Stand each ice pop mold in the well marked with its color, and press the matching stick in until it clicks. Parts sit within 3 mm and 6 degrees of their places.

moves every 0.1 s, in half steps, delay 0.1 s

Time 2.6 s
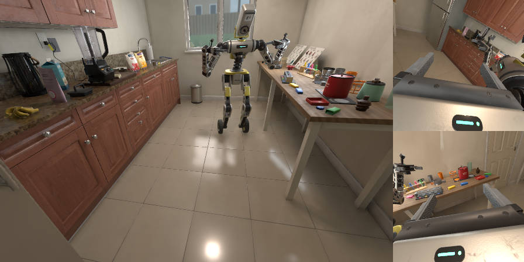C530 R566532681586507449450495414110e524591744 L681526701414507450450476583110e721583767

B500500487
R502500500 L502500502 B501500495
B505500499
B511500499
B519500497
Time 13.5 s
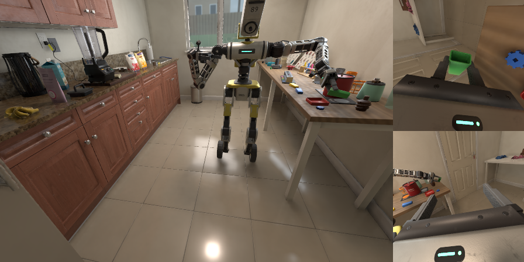C530 R530532546574507433433495426110e502591617 L694576484493555417511583554043e724522592

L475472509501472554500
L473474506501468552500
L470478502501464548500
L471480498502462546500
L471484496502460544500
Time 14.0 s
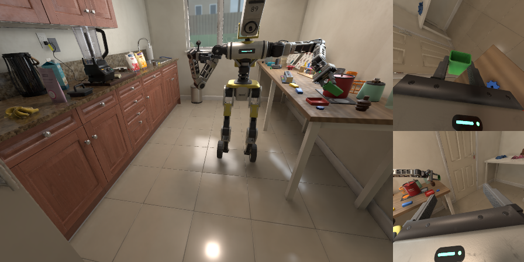C530 R530532546574507433433495426110e502591617 L687570485494553415460577550035e724526594

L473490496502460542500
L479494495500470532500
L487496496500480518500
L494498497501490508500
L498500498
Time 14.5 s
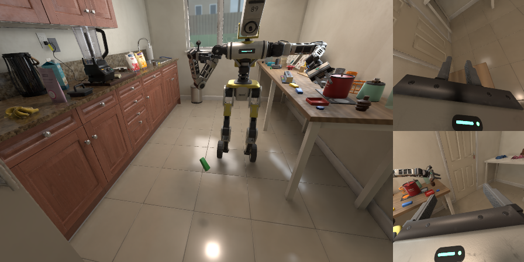C530 R530532546574507433433495426110e502591617 L682568484502553415431562537032e724529588

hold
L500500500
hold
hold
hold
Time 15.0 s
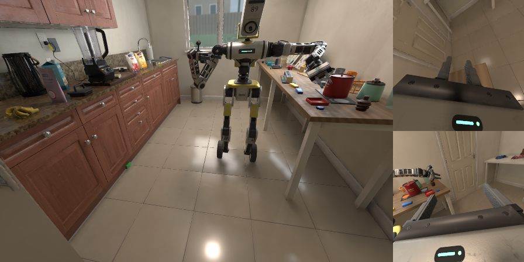C530 R530532546574507433433495426110e502591617 L682568484502553415431562537032e724529587

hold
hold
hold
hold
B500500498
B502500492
